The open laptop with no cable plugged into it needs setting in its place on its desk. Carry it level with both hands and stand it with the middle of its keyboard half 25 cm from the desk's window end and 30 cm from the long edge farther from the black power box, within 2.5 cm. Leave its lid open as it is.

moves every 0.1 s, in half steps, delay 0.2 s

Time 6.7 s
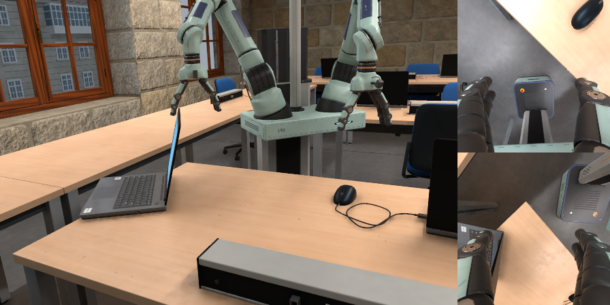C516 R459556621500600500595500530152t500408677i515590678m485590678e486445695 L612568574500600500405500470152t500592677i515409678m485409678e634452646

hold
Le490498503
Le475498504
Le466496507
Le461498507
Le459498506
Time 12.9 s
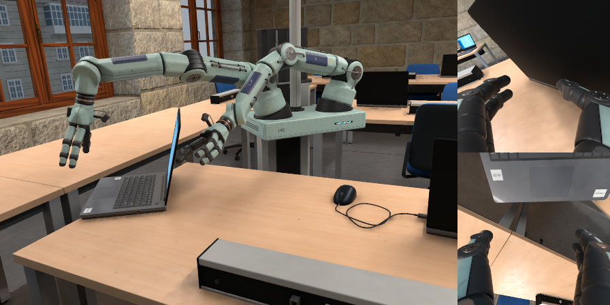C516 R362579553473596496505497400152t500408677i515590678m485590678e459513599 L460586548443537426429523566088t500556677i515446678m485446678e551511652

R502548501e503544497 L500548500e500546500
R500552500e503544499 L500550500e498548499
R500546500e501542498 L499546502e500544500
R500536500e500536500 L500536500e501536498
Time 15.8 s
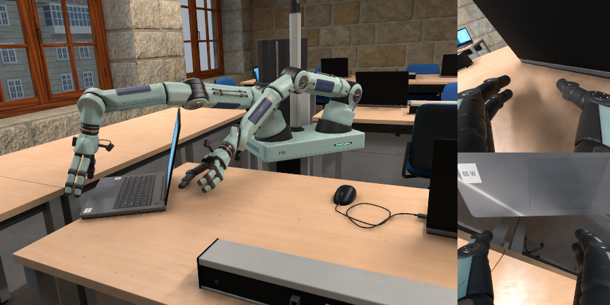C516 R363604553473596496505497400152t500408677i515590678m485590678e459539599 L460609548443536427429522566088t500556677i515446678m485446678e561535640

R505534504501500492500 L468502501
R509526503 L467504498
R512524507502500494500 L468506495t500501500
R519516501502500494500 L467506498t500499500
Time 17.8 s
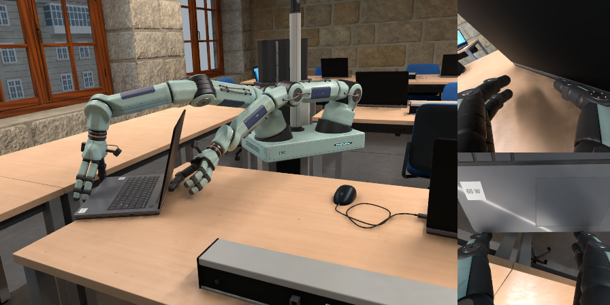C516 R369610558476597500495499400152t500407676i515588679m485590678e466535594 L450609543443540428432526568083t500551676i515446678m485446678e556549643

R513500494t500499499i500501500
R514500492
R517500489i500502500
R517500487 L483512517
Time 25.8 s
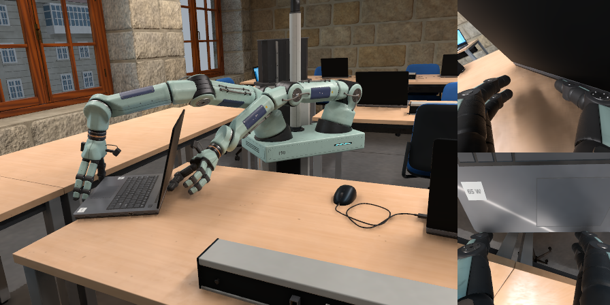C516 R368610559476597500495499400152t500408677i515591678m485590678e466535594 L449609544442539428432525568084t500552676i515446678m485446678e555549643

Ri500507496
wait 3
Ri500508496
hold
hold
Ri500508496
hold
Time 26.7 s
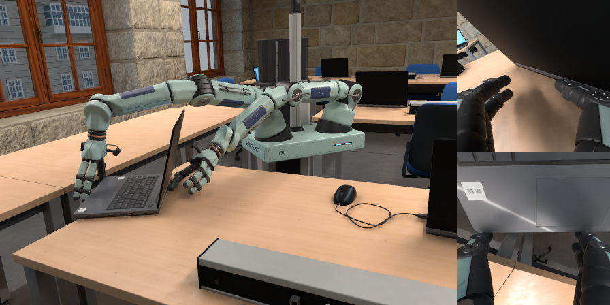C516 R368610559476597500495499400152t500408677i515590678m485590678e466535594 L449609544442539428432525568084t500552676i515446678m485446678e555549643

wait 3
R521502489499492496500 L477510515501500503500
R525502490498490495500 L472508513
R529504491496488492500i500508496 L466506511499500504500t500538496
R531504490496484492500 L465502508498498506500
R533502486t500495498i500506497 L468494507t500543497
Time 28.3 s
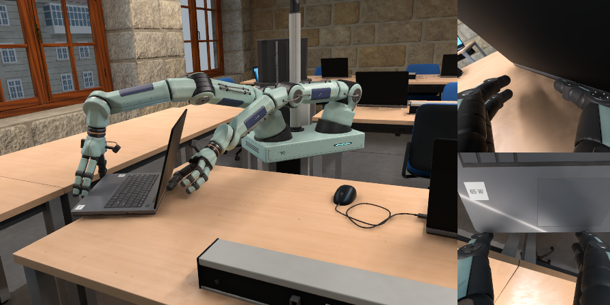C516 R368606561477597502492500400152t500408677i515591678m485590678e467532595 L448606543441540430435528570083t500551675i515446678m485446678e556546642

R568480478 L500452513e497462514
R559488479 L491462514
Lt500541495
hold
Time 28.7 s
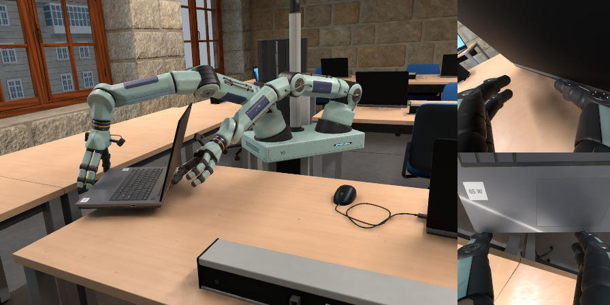C516 R374601560477597501493500400152t500408677i515590678m485590678e473526592 L454601543442541430435528570083t500551675i515446678m485446678e559536642

hold
hold
Ri500506498
R536500483
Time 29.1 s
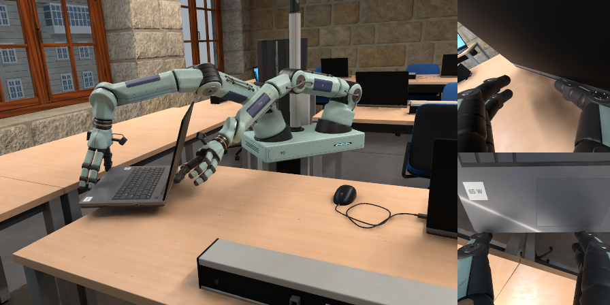C516 R375601560477597502493500400152t500408677i515590678m485590678e473526592 L455601543442541430435528570083t500551675i515446678m485446678e559536642

hold
Ri500506497
Rt500497498
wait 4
Lt500540496
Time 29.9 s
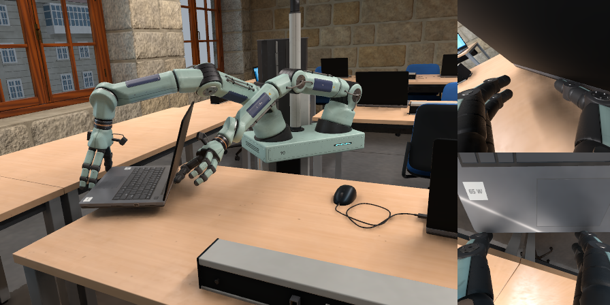C516 R375601560477597502493500400152t500408676i515590678m485590678e473525592 L455601543442541430435528570083t500551675i515446678m485446678e559536642

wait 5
Rt500497499
Ri500506496
Rt500498499
Rt500498499
hold
Rt500497499i500506498
R537498481 L468470512
R545500480491480495500t500497499e531470492 L477466511
R558502481489480494500i500505498 L490462509t500539496
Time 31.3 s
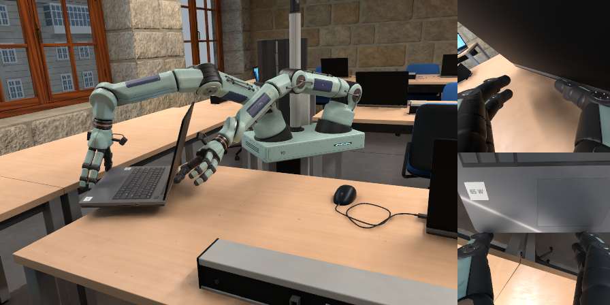C516 R375601560477597502493500400152t500409677i515591677m485590678e473525592 L455601543442541430435528570083t500551675i515446678m485446678e559535642

R578500479 L507464509
R593498479 L523468508
R608496478 L538474506
R618496479e590432492 L547476505
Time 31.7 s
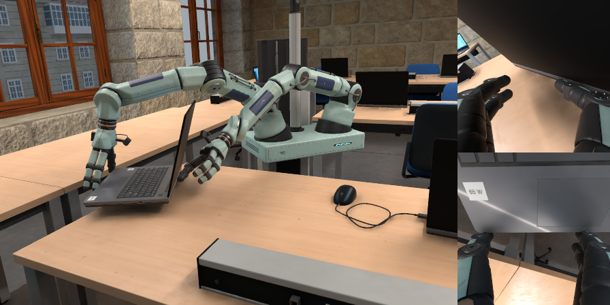C516 R379602560477597499493498400152t500409677i515591678m485590678e479522590 L460600543442540430435528570084t500552675i515446678m485446678e564530639

R626496480e595434496 L554476505
R633498480i500505498e595436503 L558474504
R635500481e593438506 L559476502t500537496
R632504482e590444510 L556478504
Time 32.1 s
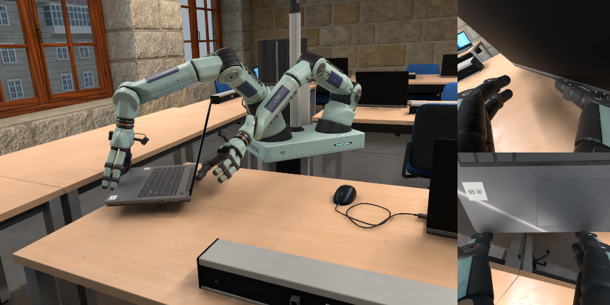C516 R396602559477597499495497400152t500409677i515591678m485590678e494513587 L477600542442540429434527570084t500552676i515446678m485446678e579520630

R628510483i500505497e583452511 L552486504
R621516484t500498499e576462513 L544492503
R609516487e565468513 L533494503t500536496
R596516488e555472514 L518492504
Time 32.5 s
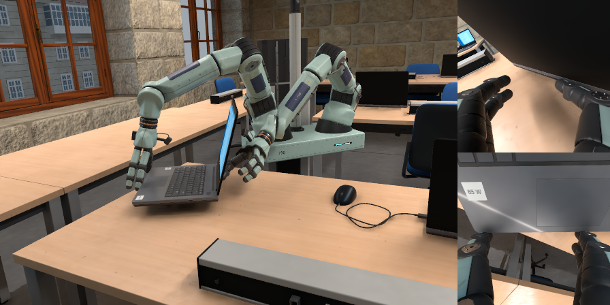C516 R416603557476597498496497400152t500408677i515590679m485590678e511506587 L497600541442540429434527570085t500553676i515446678m485446678e596514624

R579514488i500506497e539474514 L500490506
R562512488e525476513 L485488505
R546516489i500507497e511482510 L470492506t500535496
R538520490e505486510 L461500509
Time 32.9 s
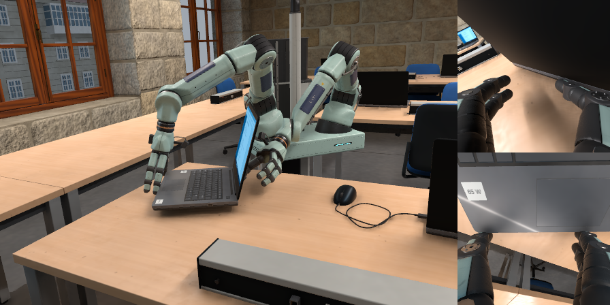C516 R429606556477597498495497400152t500408676i515589678m485590678e522504586 L510604541442540429434527570085t500553676i515446678m485446678e606513620

R536520490e504488508 L459504508
R536512490498484495500 L459502508
L459502508t500534497
R536506488498484493500t500499499 L459506506
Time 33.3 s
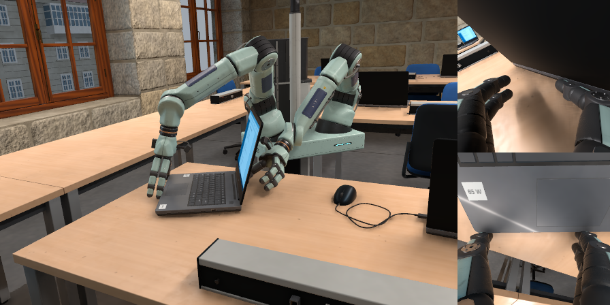C516 R430610556477597499495498400152t500408676i515590678m485590678e523506585 L511608540442540429434527570085t500553676i515446678m485446678e607516618

R536506488 L462506505
Ri500506497 Lt500536497
L462504505
Rt500498500
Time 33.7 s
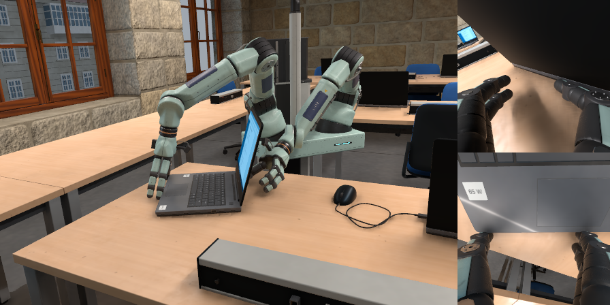C516 R430610557477597500495499400152t500409677i515591678m485590678e522507585 L511609541440538430433525570083t500551675i515446678m485446678e608519616

Rt500499500 Lt500537497
R536504490498486495500 L464502506
R527504491499488497500 L475502504499496502500
R519502494499492497500 L488500504499498502500
R510500497499496497500i500505498 L497500503500498500500t500537497
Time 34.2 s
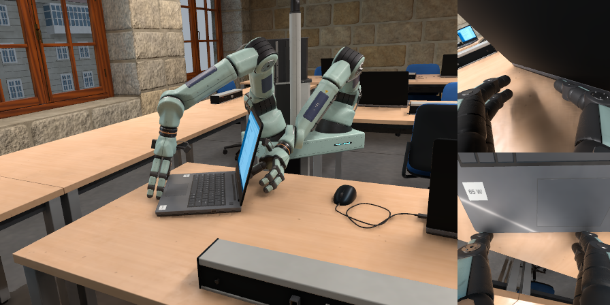C516 R430610557477597500495499400152t500409677i515591678m485590678e522507584 L511609541440538430433524570083t500551675i515446678m485446678e608519616

R500498500498498499500 L501502509500500500500t500533496
R489494500 L505500517t500528496
R481488499 L513496524t500530494i500493500m500493500
R476468502i500501500 L524486534t500528493i500490500m500490500
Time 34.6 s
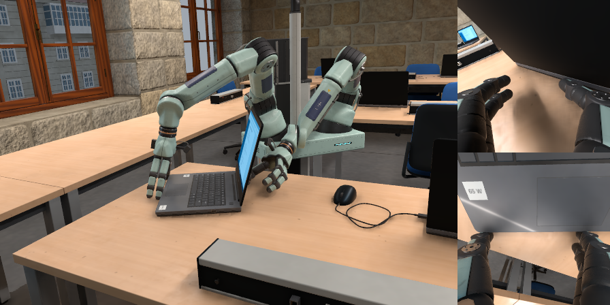C516 R429610557477597500495499400152t500409677i515593677m485590678e521507584 L514608539440538429432524570097t500565677i515446678m485446678e612518616

R480446503i500496502e491482514 L536472547t500524494i500487500m500487500
R493422506500500500500i500495502e505470521 L552456557t500515495i500488499m500488499
R509412510e516460527 L563448561t500491504i500488499m500488499
R520414516e524454532 L561448561t500486507i500489500m500489500
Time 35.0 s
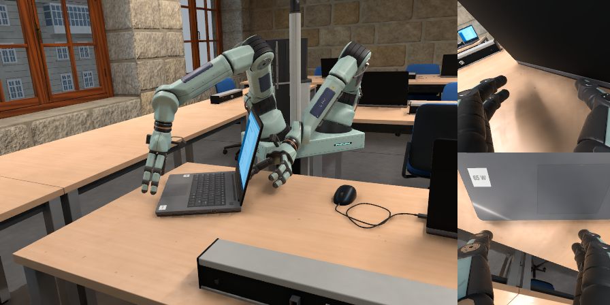C516 R425602557477597500495499400152t500408676i515594677m485590678e520503588 L520604547440538430433524570139t500596670i515435679m485435679e618510618

R526428522e529456532 L550454555t500488506i500488500m500488500
R525448520e526466527 L534464540t500499503i500489500m500489500
R518466515e519478518 L523474525t500503502i500489500m500489500
R509484510 L512486513t500507500i500492500m500492500
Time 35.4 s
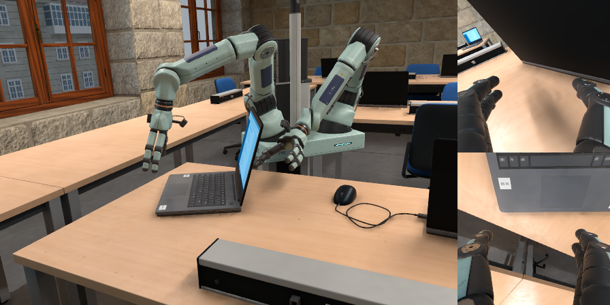C516 R429585561477597499496498400152t500408676i515591678m485590678e525493594 L531595559440538430433524570143t500585676i515420678m485420678e627498625

R503494503
hold
hold
hold
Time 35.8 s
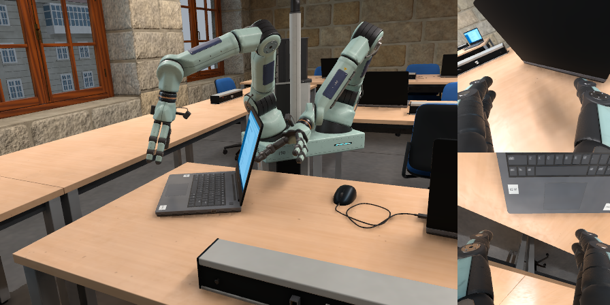C516 R431582563477597500495499400152t500408676i515591678m485590678e527492595 L534592561440538430433524570152t500591676i515410678m485410678e629497626

hold
hold
hold
hold
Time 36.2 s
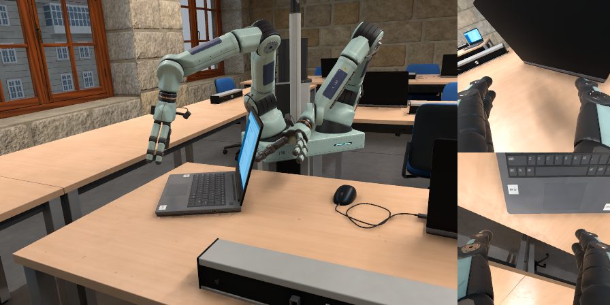C516 R431582562477597500495499400152t500408676i515591678m485590678e527492595 L534592561440538430433524570152t500592676i515410678m485410678e629497626

hold
hold
hold
hold
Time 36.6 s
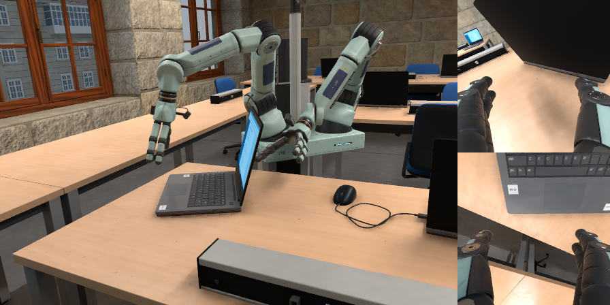C516 R431582562477597500495499400152t500408676i515591678m485590678e527492595 L534592561440538430433524570152t500592676i515410678m485410678e629497626

done
